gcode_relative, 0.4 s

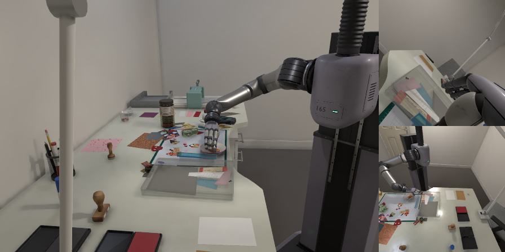R 334 -300 67, 35 34 -87, 63 60 49, 81, tips 13 -10 103, 18 88 105, 3 89 106, -10 87 102. Camera 950 381 487, -56 -76 -34, -79 61 -4

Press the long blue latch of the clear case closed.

G91 G1 X37.6 Y-15.9 Z-7.0 A0.2 B0.0 C0.2 S80.6
M100 (ring) 0.0 1.6 -0.1
